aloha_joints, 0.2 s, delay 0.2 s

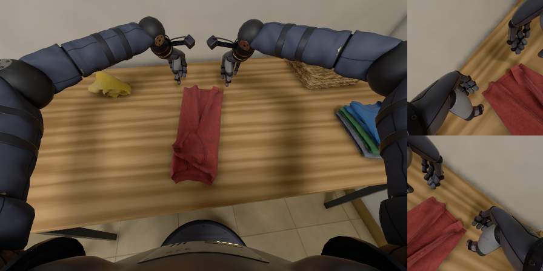R joints 97 25 -103 76 76 -56 52, 679 -89 84, -8 7 -99, 99 11 -7, 35, tips 15 22 124, 21 72 125, 4 72 125, -13 73 122, -28 74 110. L joints 90 25 -91 70 75 -59 37, 693 90 84, -8 -5 -100, -97 25 7, 36, tips 15 -21 124, 21 -72 125, 4 -72 126, -13 -73 122, -28 -74 109. Torso joints 589. Base. Head 0 55. Camera 123 0 490, 57 0 -82, 0 -100 0
[1.568, 0.437, -1.586, 1.224, 1.303, -1.029, 0.639, 0.37, 0.015, -0.021, 0.124, 0.021, -0.072, 0.125, 0.004, -0.072, 0.126, -0.013, -0.073, 0.122, -0.028, -0.074, 0.109, 1.698, 0.439, -1.799, 1.320, 1.327, -0.985, 0.915, 0.37, 0.015, 0.022, 0.124, 0.021, 0.072, 0.125, 0.004, 0.072, 0.125, -0.013, 0.073, 0.122, -0.028, 0.074, 0.110, 0.589, 0.000, 0.000, 0.000, -0.002, 0.960]

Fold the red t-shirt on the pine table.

[1.511, 0.348, -1.592, 1.102, 1.281, -0.981, 0.632, 0.37, 0.015, -0.022, 0.124, 0.021, -0.072, 0.125, 0.004, -0.071, 0.125, -0.013, -0.072, 0.122, -0.027, -0.074, 0.109, 1.633, 0.362, -1.816, 1.202, 1.317, -0.923, 0.911, 0.37, 0.015, 0.022, 0.124, 0.021, 0.072, 0.125, 0.004, 0.071, 0.125, -0.013, 0.072, 0.122, -0.028, 0.074, 0.110, 0.592, 0.000, 0.000, 0.000, -0.002, 0.957]
